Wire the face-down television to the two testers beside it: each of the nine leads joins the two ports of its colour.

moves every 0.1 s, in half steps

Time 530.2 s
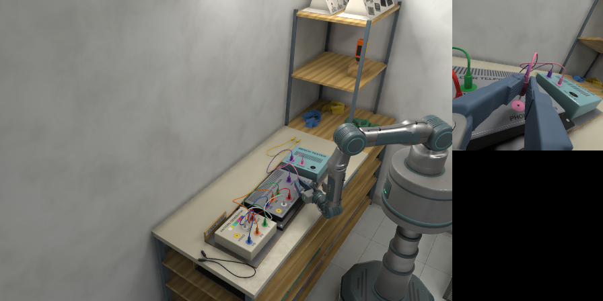C534 R585805635455503589589499545008e621708579

hold
R503496500
R503498500
R503506500
R504514501
R504518501
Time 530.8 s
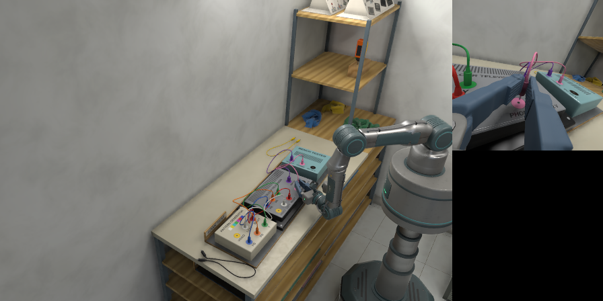C534 R586807635455503589589498545008e621709579

R502516501
R502512501
R503508500
R503504500
hold
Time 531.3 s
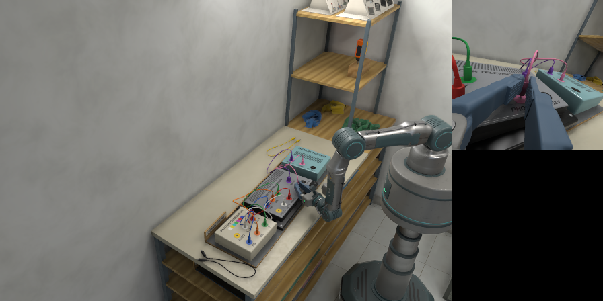C534 R586809635455503589589499545008e621713579

hold
R503506500
R503512500
R503516500
R503516500
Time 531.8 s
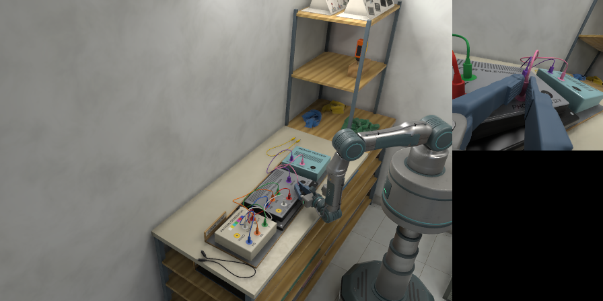C534 R586811635455502589589499545008e621714579

R503522500
R503522500
R503518500
hold
hold
R503504500
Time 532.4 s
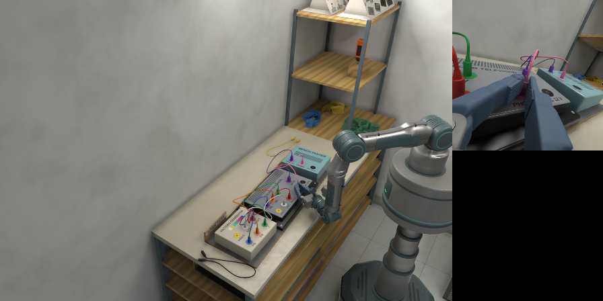C534 R586812635455501589589499545008e621716579

R503492500
R503490500
hold
hold
hold
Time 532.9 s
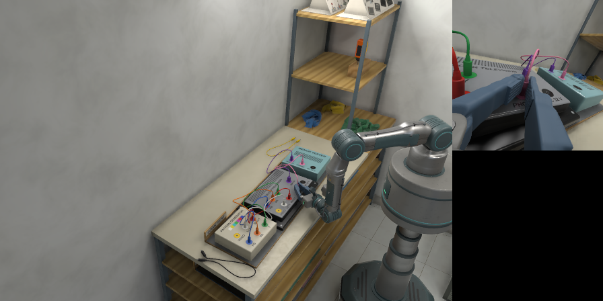C534 R585812635455503589589498545008e621714579

hold
R503498500
R503506500
R503508500
R503508500498500499508
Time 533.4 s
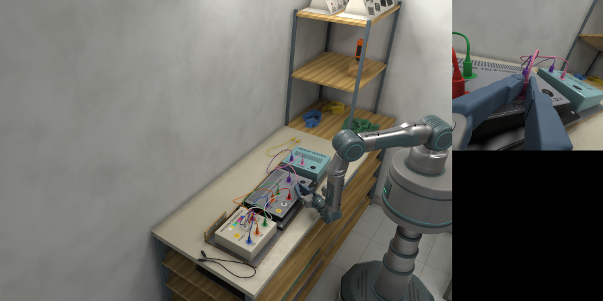C534 R586812635455502589589499545008e621715579

R503506500
R504500498
R511498488
R517490478
R527476464496502501500
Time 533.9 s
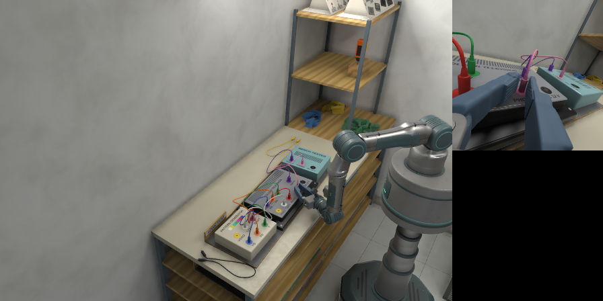C534 R588811632455503589589498545017e621714576

R530464459492508503500
R525456471482524509500
R518456488470538512500
R510460499461546512500
R509464502456548512500
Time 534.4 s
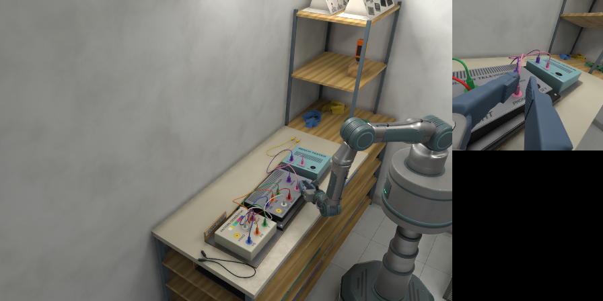C534 R592801627479522595597513519017e625696570

R509466501453546510500
R510464503452544509500
R508466503450542511500
R505468502449542514500
R504468500449540516500
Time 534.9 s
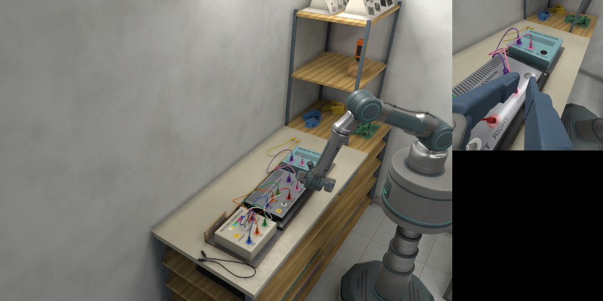C534 R594794626509560579594522473017e630672582

R503466498450538518500
R503466498449536521500
R502464499449534524500
R499462498450534527500
R499458498453532528500
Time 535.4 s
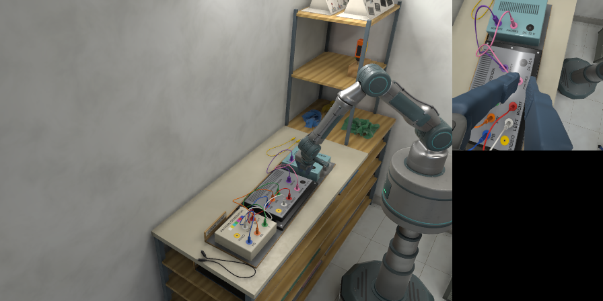C534 R593785625512590542575519437017e641652598

R497446500458524529500
R496432502465510528500
R496406504477484520500
R496390507492460512500
R497394509502452507500
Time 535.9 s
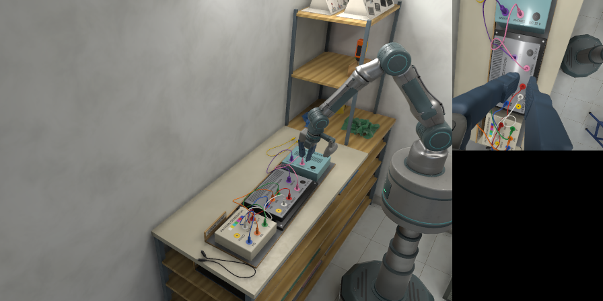C534 R591764626493597521578518441017e660634606

R498416507505458506500
R498452504504476502500
hold
hold
R503500501500500500500
